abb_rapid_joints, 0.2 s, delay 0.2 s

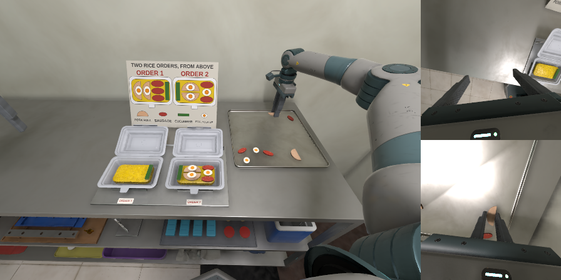R joints 97 54 -104 60 -82 84 -69, 691 -567 864, 0 0 -100, 96 -27 0, 24. L joints 112 52 -97 81 102 -102 29, 646 426 1053, 0 0 -100, 0 -100 0, 128. Torso joints 617. Base. Head -19 44. Camera 134 -27 1347, 68 -23 -69, -32 -95 0
T_ROB_R: MoveAbsJ [96.5,53.7,-104.3,60.0,-82.2,83.8,-69.1], vmax, fine, tool0;
T_ROB_R: g_MoveTo 24.0;
T_ROB_L: MoveAbsJ [111.9,52.2,-97.0,80.9,101.6,-102.2,29.1], vmax, fine, tool0;
T_ROB_L: g_MoveTo 128.0;
Set_torso [617.3];
Set_base [0.0,0.0,0.0];
Set_head [-18.9,43.6];

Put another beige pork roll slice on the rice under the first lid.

T_ROB_R: MoveAbsJ [102.0,53.7,-105.6,79.3,-81.8,85.3,-35.1], vmax, fine, tool0;
T_ROB_R: g_MoveTo 22.6;
T_ROB_L: MoveAbsJ [111.8,52.2,-97.0,80.9,101.5,-102.2,29.1], vmax, fine, tool0;
